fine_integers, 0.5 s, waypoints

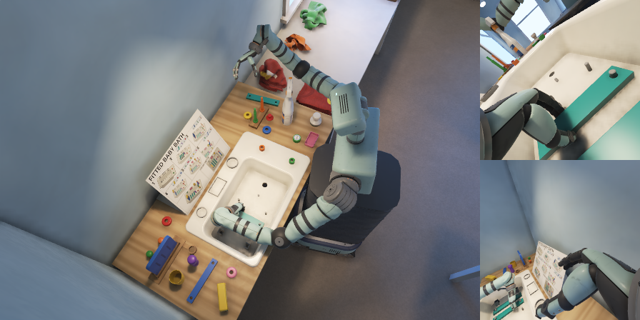R 551 -212 468, -25 79 -55, 95 30 -1, 75, tips 13 -4 104, 18 82 106, 3 86 106. L 496 278 8, -9 2 -100, 28 96 -1, 32, tips 13 -15 105, 18 -59 105, 4 -59 105. Base. Camera 250 768 1597, 18 -44 -88, -97 -24 -8
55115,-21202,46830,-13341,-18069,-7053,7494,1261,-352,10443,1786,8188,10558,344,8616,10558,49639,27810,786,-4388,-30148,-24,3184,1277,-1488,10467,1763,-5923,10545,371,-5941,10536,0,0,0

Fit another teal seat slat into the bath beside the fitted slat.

55004,-21399,46802,-16445,-19871,-5665,4804,1262,987,10455,1787,7072,10532,348,7438,10519,49608,27894,942,-4397,-30139,-8,4376,1255,-743,10471,1756,-6791,10557,369,-6790,10540,5,4,5
